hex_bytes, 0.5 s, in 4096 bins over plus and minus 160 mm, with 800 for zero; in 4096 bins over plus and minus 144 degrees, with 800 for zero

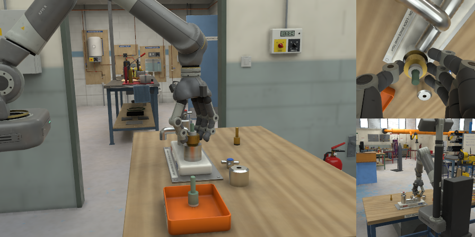R 38 229 935, 1 100 0, 82 -1 58, 38, tips 0 -32 177, 30 31 178, 0 29 179, -30 31 178. Camera 349, 0 19 98, 100 3 0

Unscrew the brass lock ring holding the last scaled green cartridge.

7FE8077F58008024B0D9A8008447E28008008008007BA7E9800800800
